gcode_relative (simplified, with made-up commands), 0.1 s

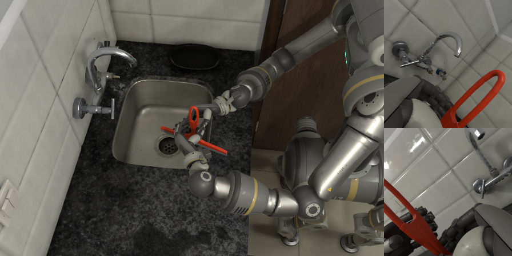R 650 202 981, 24 96 -11, 97 -23 11, 9, tips 13 25 104, 18 47 106, 4 47 105, -10 48 102, -23 42 92. L 647 215 1031, -27 -96 -8, -96 27 0, 37, tips 13 -11 105, 18 -59 105, 4 -61 105, -10 -61 102, -23 -61 92. Camera 570 877 1978, 7 -56 -82, -99 -12 0

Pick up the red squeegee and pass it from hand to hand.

T1 G91 G1 X0.0 Y0.0 Z0.0 A0.0 B0.0 C0.0 S0.0
T2 G91 G1 X0.0 Y0.0 Z0.0 A0.0 B0.0 C0.0 S30.0
T2 M100 (thumb) 0.0 -1.3 0.0
T2 M100 (index) 0.0 -3.2 0.1
T2 M100 (middle) 0.0 1.6 0.0
T2 M100 (ring) 0.0 1.6 0.0
T2 M100 (little) 0.0 1.3 0.0
